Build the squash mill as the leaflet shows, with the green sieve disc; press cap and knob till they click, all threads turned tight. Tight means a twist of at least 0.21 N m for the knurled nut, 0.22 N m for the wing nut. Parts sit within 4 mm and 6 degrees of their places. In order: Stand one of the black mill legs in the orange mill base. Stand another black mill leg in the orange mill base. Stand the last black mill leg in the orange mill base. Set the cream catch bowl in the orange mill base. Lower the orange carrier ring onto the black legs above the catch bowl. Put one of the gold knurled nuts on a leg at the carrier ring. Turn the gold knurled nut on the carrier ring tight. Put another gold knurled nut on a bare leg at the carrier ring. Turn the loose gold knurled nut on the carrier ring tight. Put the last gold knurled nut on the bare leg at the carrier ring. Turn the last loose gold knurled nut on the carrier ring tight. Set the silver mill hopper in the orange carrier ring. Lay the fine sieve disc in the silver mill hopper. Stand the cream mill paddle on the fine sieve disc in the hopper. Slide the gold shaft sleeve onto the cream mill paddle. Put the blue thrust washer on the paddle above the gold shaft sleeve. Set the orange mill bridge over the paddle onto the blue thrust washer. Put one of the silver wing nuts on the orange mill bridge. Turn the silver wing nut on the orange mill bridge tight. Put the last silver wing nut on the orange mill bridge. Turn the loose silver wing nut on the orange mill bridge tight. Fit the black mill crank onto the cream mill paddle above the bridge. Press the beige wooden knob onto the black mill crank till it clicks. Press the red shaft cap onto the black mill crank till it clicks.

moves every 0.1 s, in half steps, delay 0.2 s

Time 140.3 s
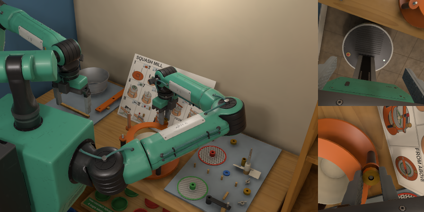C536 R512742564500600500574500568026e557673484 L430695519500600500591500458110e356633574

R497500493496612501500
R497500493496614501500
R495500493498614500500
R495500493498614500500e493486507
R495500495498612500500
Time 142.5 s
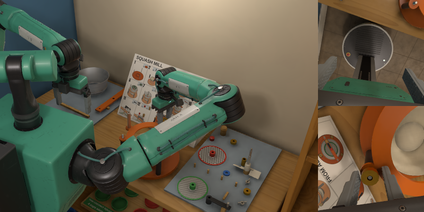C536 R511742563499600500429499429036e554662484 L430695519500600500591500458110e356633574

R498498500502390502500e504516503
R498498500502392500500
R498498500502390500500
R498498498502390500500
R498498498502390500500e501512504
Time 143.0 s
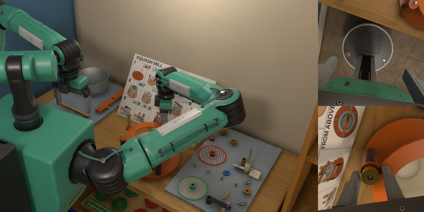C536 R511742563499600499517500401036e555667484 L430695519500600500591500458110e356633574

R498500498500392500500
R498498500502390500500
R498498500502390500500
R498498498502390500500e502510502
R496498497502390500500
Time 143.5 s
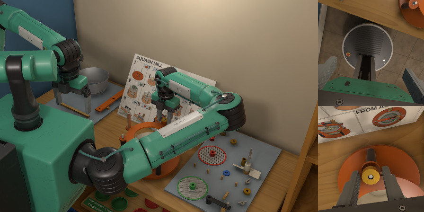C536 R512742563499600499592501460036e556671484 L430695519500600500591500458110e356633574

R498498500502392500500
R498498500502390500500
R498498500502392500500e502510502
R498498498502392500500
R498498498502390500500
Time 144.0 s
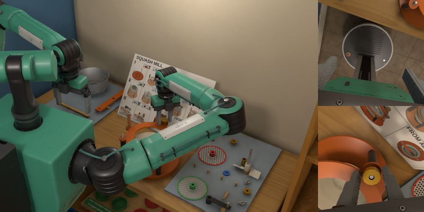C536 R511742564500600500589501545036e557673484 L430695519500600500591500458110e356633574

R498498498500390500500e499508504
R498498498500390500500
R496498499502390500500
R496500499502390500500
R498498498502390500500e499508504
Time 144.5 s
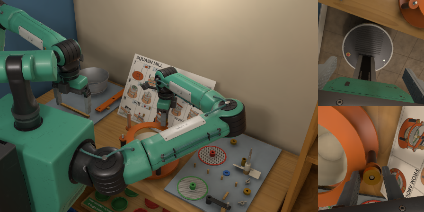C536 R512742563500600500502500600036e558676484 L430695519500600500591500458110e356633574

R498498498502390500500
R498498500502392500500
R498498500500392500500
R498498500500392500500e499506504
R496498499502390500500
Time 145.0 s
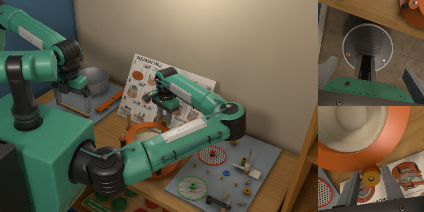C536 R511743563499600500424499565036e558678483 L430695519500600500591500458110e356633574

R496498497502390500500
R498498498502398500500e499506504
R498498498500432500500
hold
hold
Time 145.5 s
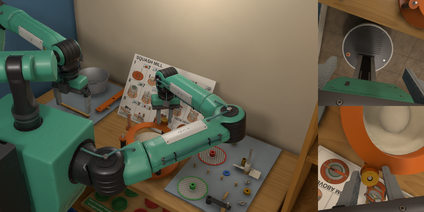C536 R511743563499600500403499476036e558680483 L430695519500600500591500458110e356633574

R498498500500500500464
hold
hold
hold
hold
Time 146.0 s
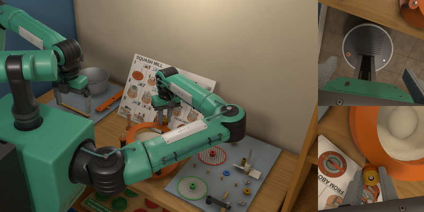C536 R512742563499600500407499464025e558680483 L430695519500600500591500458110e356633574

hold
R494498497500544500500
R494498497500588500500
R496498497498608500500
R496498497498612500500e495490507
R496498497498612500500
R496498497498608500500
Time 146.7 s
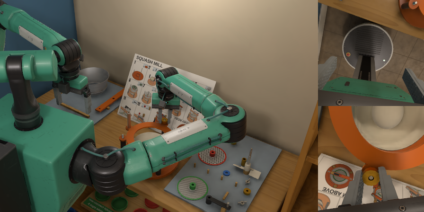C536 R512743563499600500401499511025e558680483 L430695519500600500591500458110e356633574

R496498497498608500500
R496498497498608500500e495488507
R496498497496610499500
R496498497496610499500
R496498497496610499500
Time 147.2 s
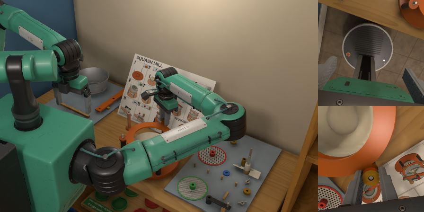C536 R512743564499600501463499593025e558676483 L430695519500600500591500458110e356633574

R497496495498610500500e495488505
R497496495498610500500
R497496495498610502500
R497496495498608502500e495488505
R497496495498610502500
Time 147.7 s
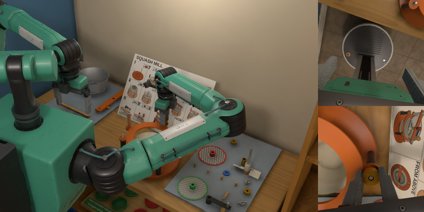C536 R512743564500600501550499587025e557674484 L430695519500600500591500458110e356633574

R497496495496610501500
R497496495496610501500
R497496495498610502500e495488505
R497496495498608500500
R495496495498610500500
